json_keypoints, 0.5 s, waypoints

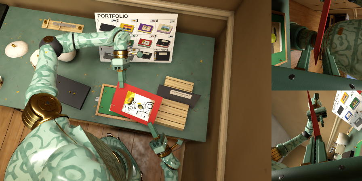R 352 32 982, 11 94 34, 48 24 -84, 1. L 350 248 1040, -46 -74 -49, -49 -25 84, 24. Base. Camera 212 -58 2019, 17 24 -96, 82 -58 0
{"right": {"points": [338.9, -80.3, 942.1, 347.4, 29.4, 991.1, 357.5, 34.5, 973.5]}, "left": {"points": [405.3, 336.7, 1098.4, 338.8, 242.6, 1058.3, 360.4, 253.6, 1021.2]}, "base": [0.0, 0.0, 0.000]}

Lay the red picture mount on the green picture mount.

{"right": {"points": [320.4, -83.5, 925.2, 329.5, 29.7, 965.5, 338.3, 33.5, 947.7]}, "left": {"points": [404.4, 336.7, 1099.1, 338.0, 242.5, 1058.9, 359.6, 253.5, 1021.9]}, "base": [0.0, 0.1, 0.000]}
